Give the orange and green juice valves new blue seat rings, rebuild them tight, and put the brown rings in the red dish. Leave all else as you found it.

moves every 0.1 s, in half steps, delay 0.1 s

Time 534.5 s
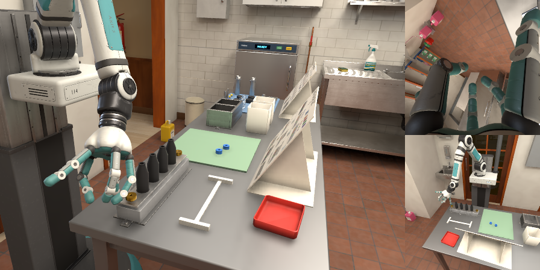C521 R453591383499575434594479475038t500473647i610463631m516522646r484522646l390464632e422454458

hold
R499498503
hold
hold
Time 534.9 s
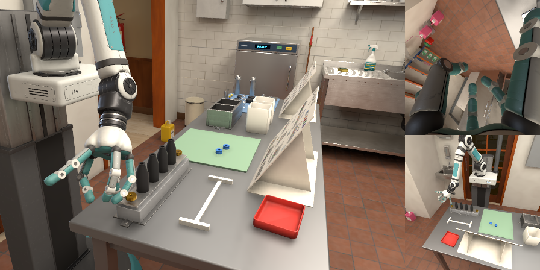C521 R453591383499575434595479475038t500473647i612463630m516522646r484522646l390464632e422454459

hold
R503498494
R514498489
R538498498
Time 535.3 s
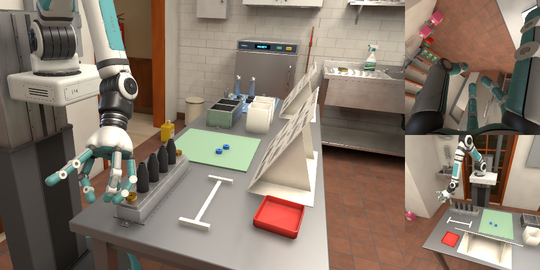C521 R454591382499575434595479475038t500473647i613463629m516522646r484522646l390464632e422454459

R561498513
R566498526
R561500533i506503496
R528500532i512501491
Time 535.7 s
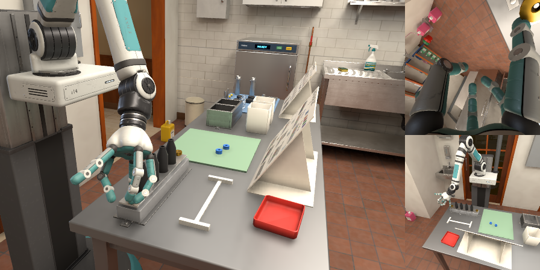C521 R466591384499575434595480476038t500473647i604464637m516522646r484522646l390464632e427456460

R493496520
R455498503
R433500488i501500499
R430498476
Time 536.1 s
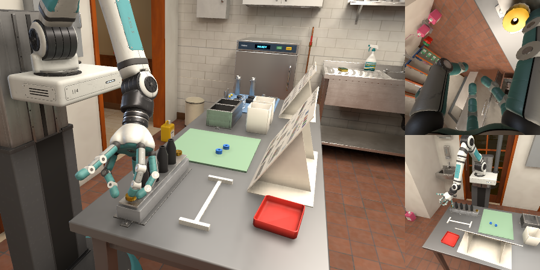C521 R461591388499576434594479474038t500473647i619466624m516522646r484522646l390464632e426454461

R440498468i496498504
R469498467i491499508
R502502480i496500504
R540498497i498500502
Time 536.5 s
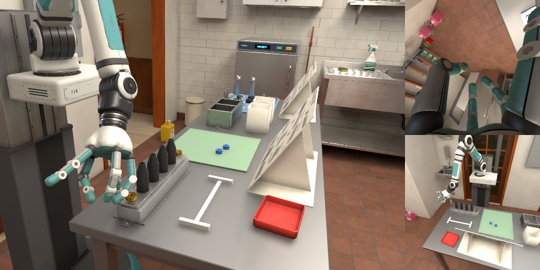C521 R453591382499576435594479474038t500473647i613463628m516522646r484522646l390464632e422454459

R564496514
R566498526i501501499
R560500532i504507498
R528500532
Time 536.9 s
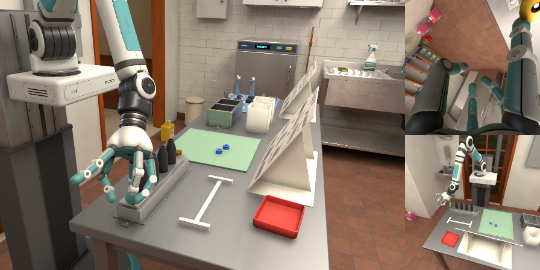C521 R466591384499575434595480476038t500473647i605465636m516522646r484522646l390464632e427456460

R493496523i504500497
R456498505i504498496
R433498488i504498496
R429500474i503496497
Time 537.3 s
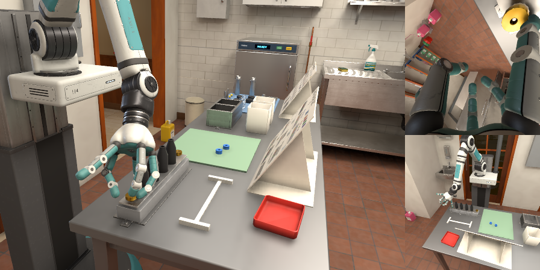C521 R462591388499575434594478474038t500473647i615473629m516522646r484522646l390464632e426454462

R433500470i498492500
R462498467i492493506
R499500475i491497507
R539500496i497499502
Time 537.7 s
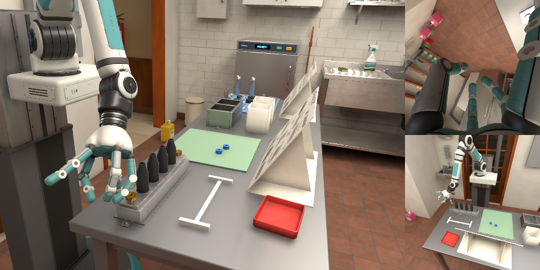C521 R454591382499576435594479474038t500473647i614463628m516522646r484522646l390464632e422454458

R564498514
R566498526
R559500533i507503496
R529500534i510501494
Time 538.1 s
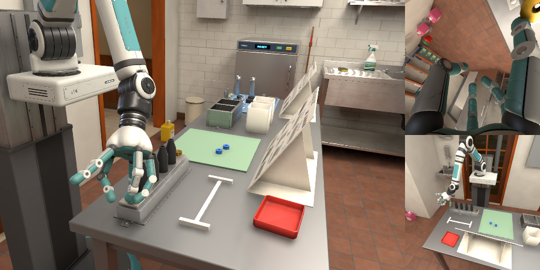C521 R466591384499575434595480476038t500473647i604464635m516522646r484522646l390464632e427456460

R494496522i507501495
R455496503i503501498
R432498487
R430500476
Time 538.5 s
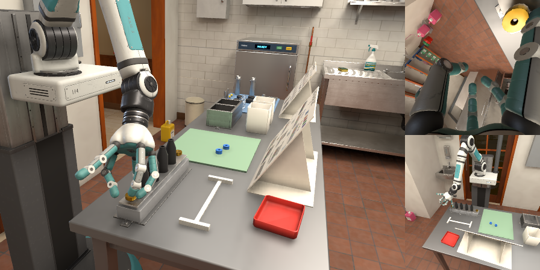C521 R463591388499575434594479475038t500473647i617465626m516522646r484522646l390464632e427455462

R440500468i496498504
R465500476i496500504
Ri497500503
Ri499500501
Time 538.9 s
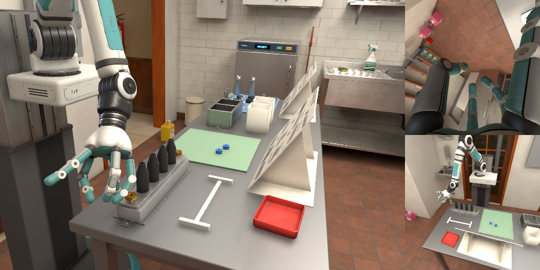C521 R453591383499576434595479475038t500473647i614463628m516522646r484522646l390464632e422453459

hold
R498496501
R498482501
R498468504
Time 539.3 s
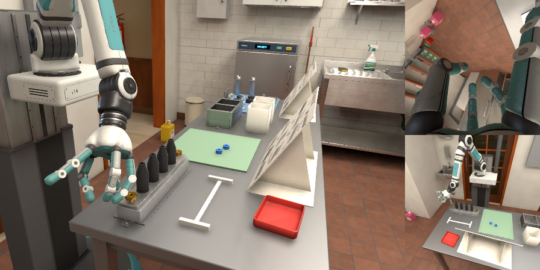C521 R453591383499575434595479475038t500473647i613463629m516522646r484522646l390464632e422453459

R502472515505498501500
R507484524513496502500
R508498525522494501500
R507506524527492503500
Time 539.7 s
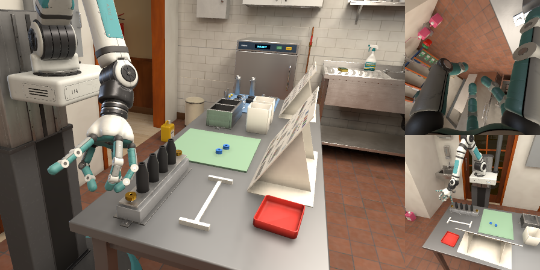C521 R454586387499579439595482475038t500473647i613463629m516522646r484522646l390464632e418450463

R507510524529492502500
R507512524526494501500
R507512524524494502500
R506512526524492502500
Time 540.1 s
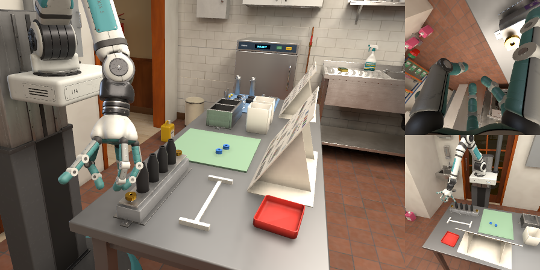C521 R456590393500591458597489477038t500473647i613463629m516522646r484522646l390464632e417449463

R505512525526492501500
R504512523526492501500
R506514522529492502500
R507516524534490503500
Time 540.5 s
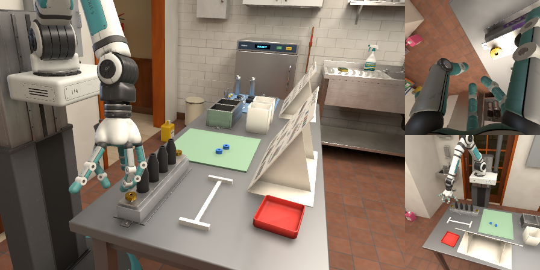C521 R457592398501596474598494481038t500473647i613463629m516522646r484522646l390464632e417450461

R509518527536490502500
R508520530533490501500
R510528533522494501500
R511538538
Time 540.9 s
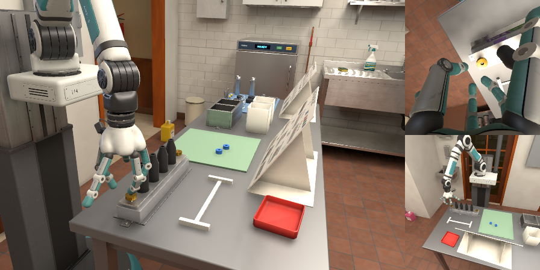C521 R460597404500600498599500487038t500473647i613463629m516522646r484522646l390464632e419454456

R507542531
R504536514l497499497
R499524503502500499500t500504500m498497500r502497500
R497510499t500505500m497496500r503496500
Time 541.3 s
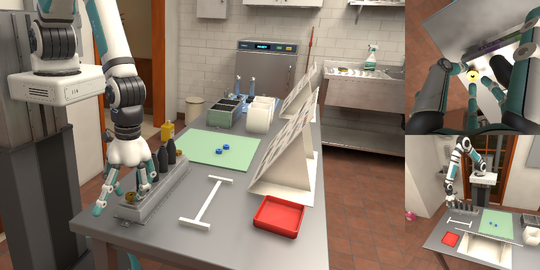C521 R461605409500600500599500487038t500473647i613463629m516522646r484522646l390464632e424458453

Rt500505500
Rt500505500m497496500r503496500
R498498501t500505500m497496500r503496500
Rt500505500m497496500r503496500
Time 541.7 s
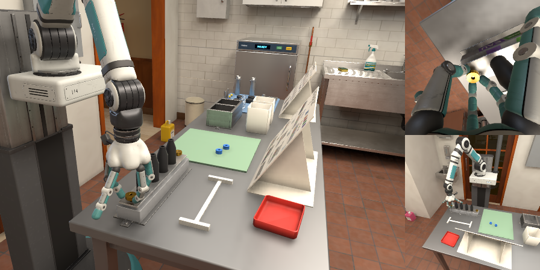C521 R461606409500600500599500487026t500479647i613463629m512517647r488517647l390464631e424459452

Rt500501499m499499499r501499499
R498490501t500504497i498501502m498497497r502497497l500500499
R498478501i495502505l502501502
R499454503t500505498i494502506m497496498r503496498l503501503
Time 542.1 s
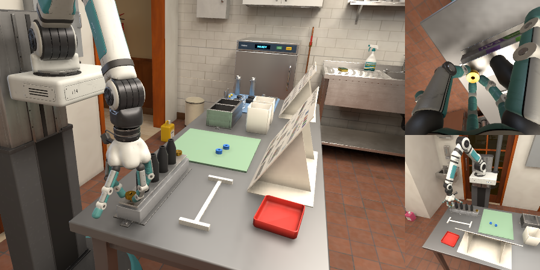C521 R461605409500600500599500487024t500480646i612463630m512516646r488516646l391465633e424459453

R500432507i494502505l503501502
R504414519
R511406535t500505498i496501503l502501502
R520414553i496502503l505501503
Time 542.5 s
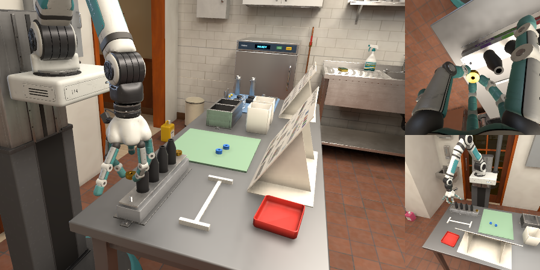C521 R462590412500600500599500487024t500481647i605466635m512516647r488516646l395466636e418451460

R525432574
R531454588500502500500i496501503l503501502
R534474598500508500500i496501502l504501502
R536490600502510499500
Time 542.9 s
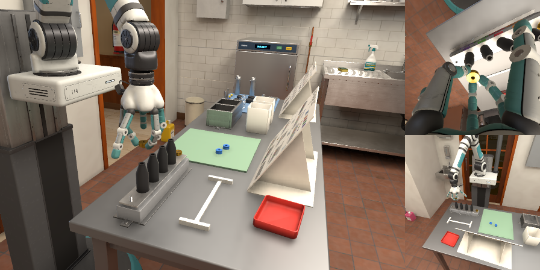C521 R468577429500600499599500486024t500481647i601467639m512516647r488516647l399467639e413443474

R536502600502508499500
R536510600502506499500i499501501
R536516600502506499500
R536518600502506499500
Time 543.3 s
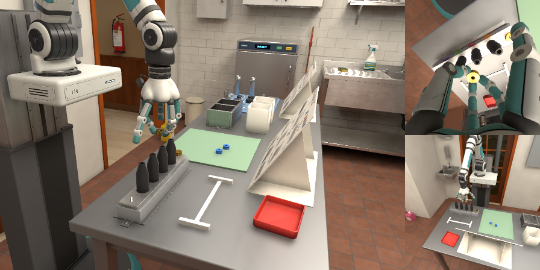C521 R476578451500600499598500480024t500481647i599468640m512516647r488516647l403468640e414441483

R536518600502506499500
R536518600502506499500
R534518598
R534518598502504499500
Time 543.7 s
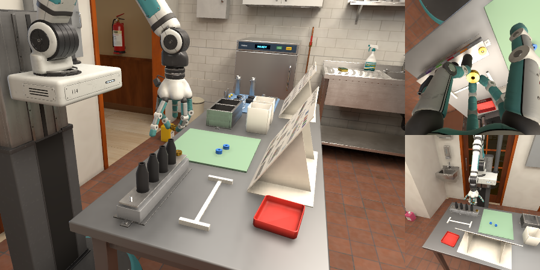C521 R484582473500600499597500475024t500481647i598469641m512516647r488516647l403468640e419442489

R534520598502506499500
R534526598502508499500
R535532595502510499500
R532542590502508499500
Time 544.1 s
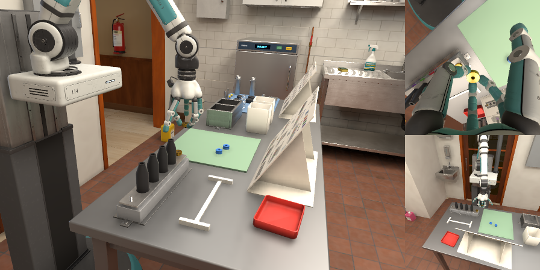C521 R492587494500600499596500470024t500481647i598469641m512516647r488516647l403468640e426445496

R531552584502504499500
R527566574
R523580563
R516584544
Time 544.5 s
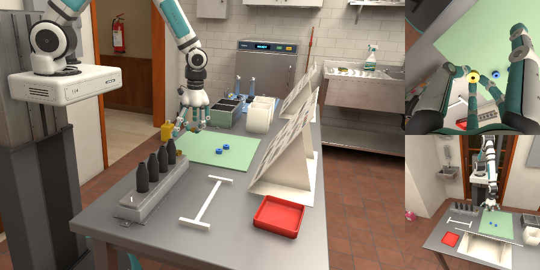C521 R499600512499600499595500468024t500481647i598469641m512516647r489516647l403468640e438453505

R510582524
R503564510
R498542501m496497498
R497522499t500502499m498499499r501498499
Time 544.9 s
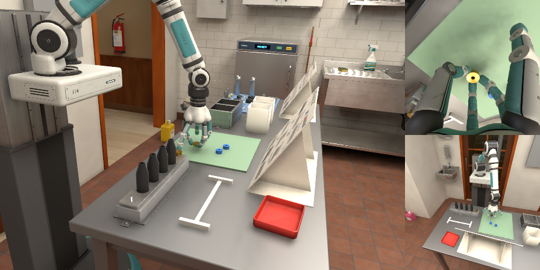C521 R501617517500600499595500468024t500481647i598469641m512516647r488516647l403468640e451465510

R497510499t500499500m501500500r500501500
R499502498m501500500
Rt500499500m501501500r500501500
Rr499501500
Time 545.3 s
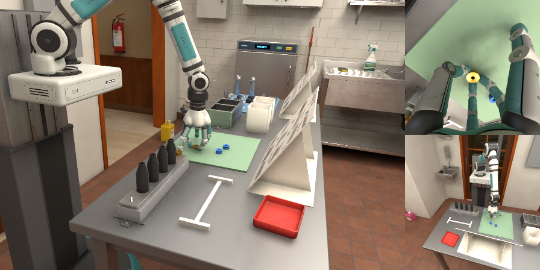C521 R501618517500600499595500468026t500479647i598469641m513517647r488517647l403468640e452466510

R497500499t500498500m501502500
Rt500495500i502499499m503504500r497504500l498499499
R497498499t500494500i508497494m503504500r497504500l491497495
Ri511496492l490497493
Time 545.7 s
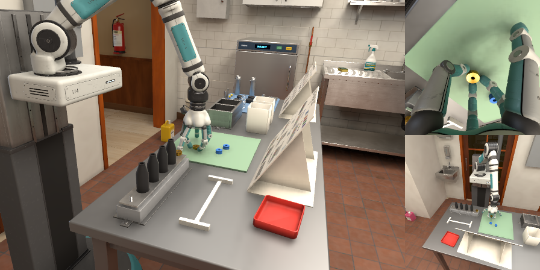C521 R501618517500600500595500468032t500476647i599468640m514519647r486519647l401467640e452466510

R498498497i510496492l490497492
R498498497i507497494r499501500l494498494
Ri504499496l493498494
hold
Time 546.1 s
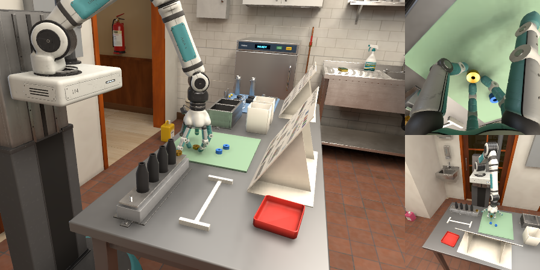C521 R501618517500600500595500468038t500473647i609464632m516521647r485522647l393465635e452466509

Ri504499496
Ri502499498l497499497
hold
Ri503499498
Ri504499496l498500498
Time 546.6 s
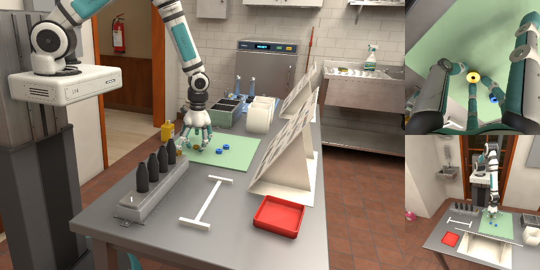C521 R501618517500600500595500468038t500473647i609464632m516522647r484522647l389464631e452466509

R497494499i503499497
R497476499
R497454495l497499497
R503430482
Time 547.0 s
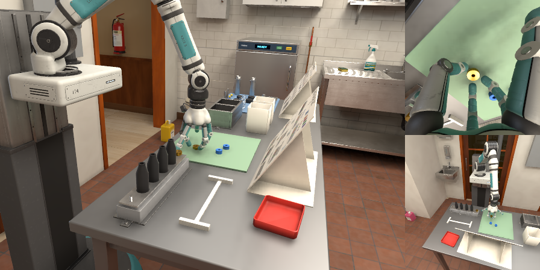C521 R501615517500600500595500468038t500473647i613463629m516522647r484522647l389464631e451465509

R505418469503502498500
R507430465512502493500
R504452467518500487500
R502466468524500481500
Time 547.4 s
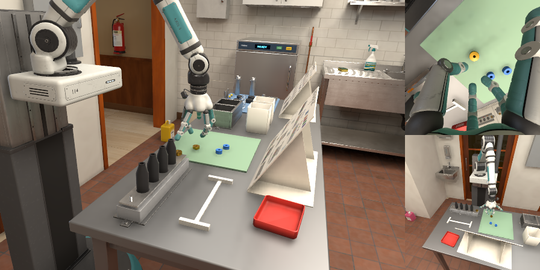C521 R502600511504600505594498467038t500473647i613463629m516522647r484522647l388464630e442455504

R503472470527500479500
R504474467527500479500
R504472467527500479500
R505470465527500479500
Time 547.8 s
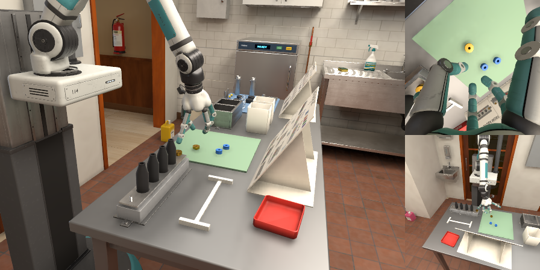C521 R504593504520594527593490465038t500473647i613463629m516522647r484522647l388464630e434450493

R506468459528498477500
R507472461530498476500
R505478465531500475500
R505490469526500480500
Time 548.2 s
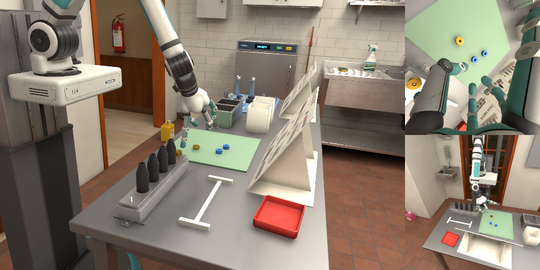C521 R506588498533583544591483463038t500473647i613463629m516522647r484522647l388464630e432450486

R506500471513500487500
R504512479506500494500
R501524490
R499522498
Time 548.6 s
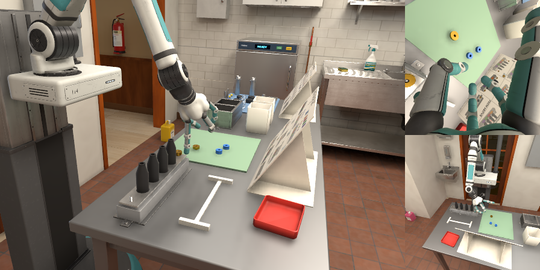C521 R508589493540575552590480461038t500473647i613463629m516522647r484522647l388464630e435453479

hold
hold
R497498502
R495498519
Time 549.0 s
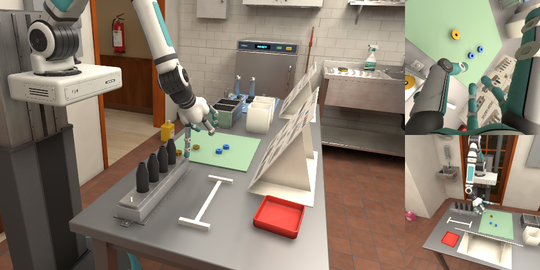C521 R508591493540576552590480461038t500473647i613463629m516522647r484522647l388464630e437455478

R488498535
R465498539
R440498533
R428498519l499498499
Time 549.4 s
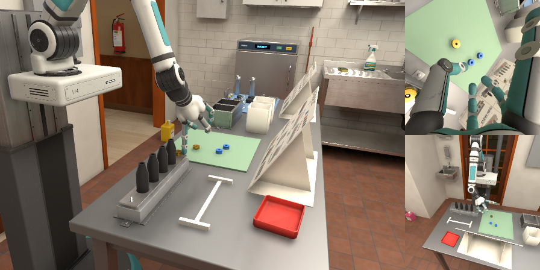C521 R504591500540576552590479462038t500473647i613463629m516522647r484522647l389469632e436453481

R426500509l498493496
R453500491l492493492
R491498480l493496493
R529500474l496497496
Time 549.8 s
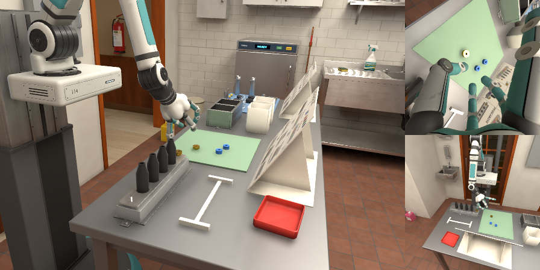C521 R493591500540575552590479461038t500473647i613463629m516522647r484522647l389465631e431450481

R557500471l498499498
R567498479
R564496490l502504503
R539498507l504504505
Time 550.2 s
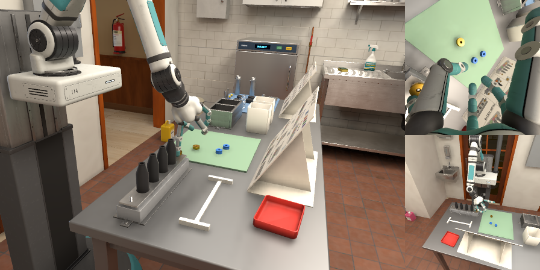C521 R506591495539576552590480461038t500473647i613463629m516522647r484522647l385462626e436454480

R504498519l503502504
R466496525l502501502
R439496527
R428498519l500497499
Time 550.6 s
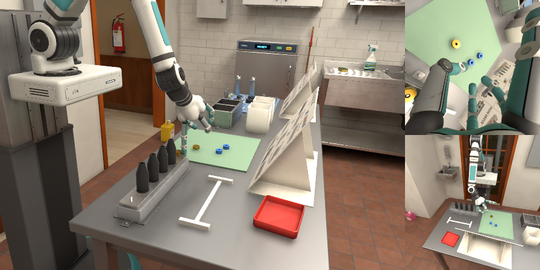C521 R504591499540576552590479462038t500473647i613463629m516522647r484522647l388470631e436453481

R425500511l497491496
R451500492l493491494
R490498478l494495494
R530502473l498498498
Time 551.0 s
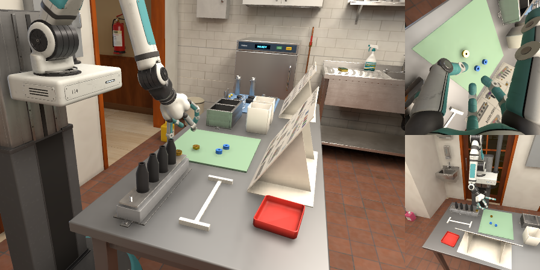C521 R493591500540575552590479461038t500473647i613463629m516522647r484522647l389465631e431450482

R558500473
R567498479
R564496490l501504502
R539498507l504505506
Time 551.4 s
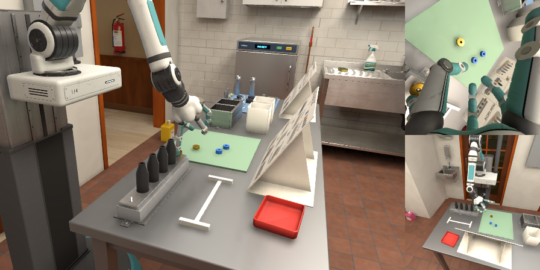C521 R504591495539576552590480461038t500473647i613463629m516522647r484522647l383461624e435453480

R504498519l503502503
R464496526l501501501
R437496528
R428498519l499497499
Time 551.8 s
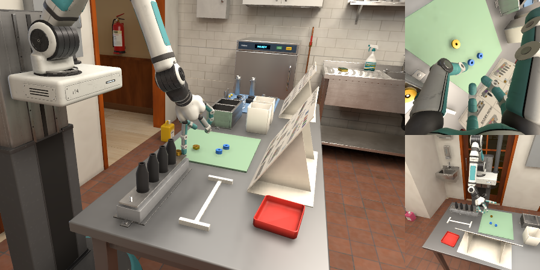C521 R504591499540576552590479462038t500473647i613463629m516522647r484522647l389470632e436453481

R427502510l497492496
R453500491l489491490
R490498478l496496495
R530500473l496497496
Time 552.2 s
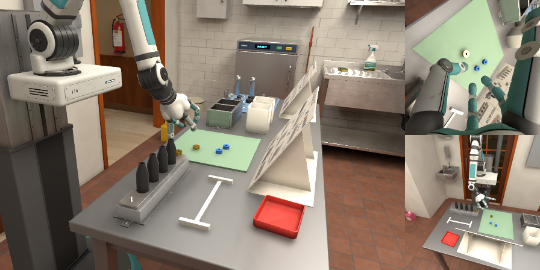C521 R493591500540575552590479461038t500473647i613463629m516522647r484522647l389464631e431450481

R558500473l498499498
R567498479
R564496490l504504505
R539498507l507506508
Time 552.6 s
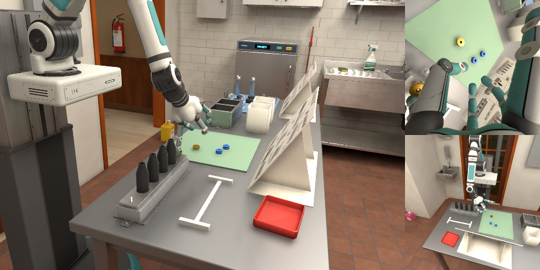C521 R504591495539576552590480461038t500473647i613463629m516522647r484522647l383461624e435453480

R504498519l503502503
R464496526
R437498528
R428498519l500498500
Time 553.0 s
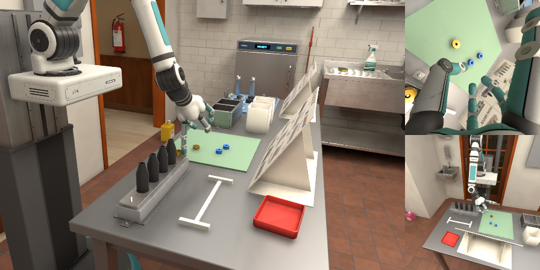C521 R504591500540576552590479462038t500473647i613463629m516522647r484522647l389470632e436453481

R427500510l497491496
R453500491l494493494
R490500478l494496494
R530502473l496498496
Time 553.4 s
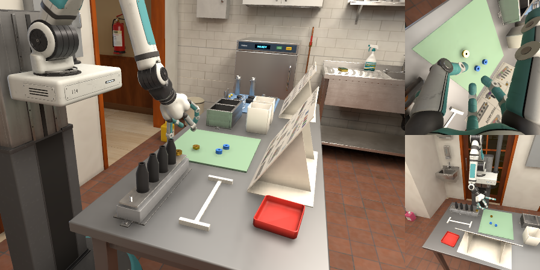C521 R493591500540575552590479461038t500473647i613463629m516522647r484522647l391465632e431450482

R558500473l497499497
R567498479
R564496490l502504503
R540496509l503504505
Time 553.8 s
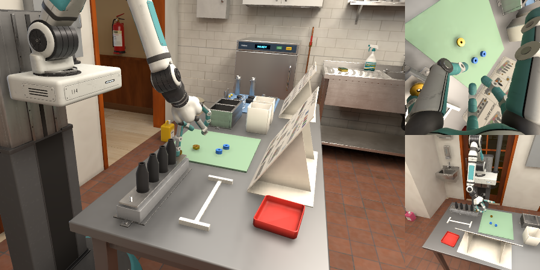C521 R504591495539576552590480461038t500473647i613463629m516522647r484522647l383461625e435453480

R504498519l503502503
R466496525l502501502
R439496527
R428498519l501498501
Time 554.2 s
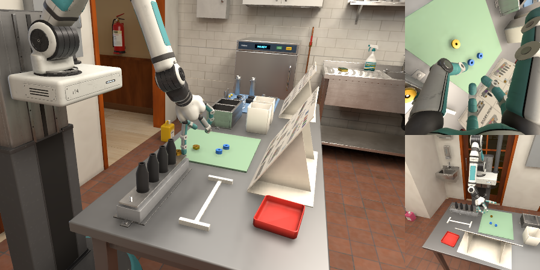C521 R504591499540576552590479462038t500473647i613463629m516522647r484522647l388470631e436453481

R425500511l497492497
R451500492l492491492
R490498478l494495493
R530502473l497497496
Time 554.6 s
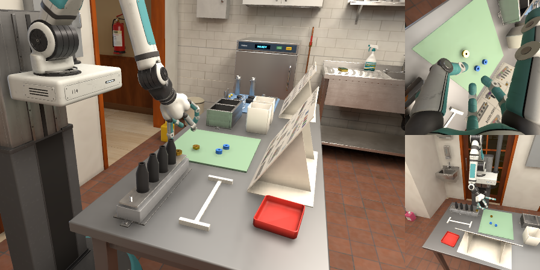C521 R493591500540575552590479461038t500473647i613463629m516522647r484522647l391465633e431450481

R558500473l496499496
R567498479l497501498
R569496487l499509502
R550496503l502512506
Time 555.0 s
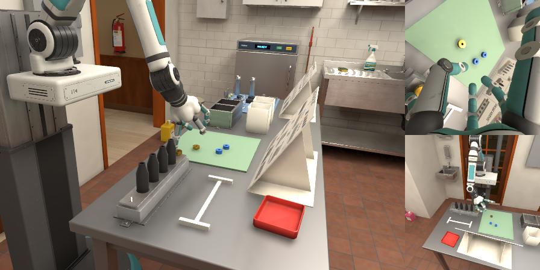C521 R503591495539577551589482459038t500473647i613463629m516522647r484522647l382455621e434453480

R509502520l505507506
R467498526l500501501
R437496528
R428496519
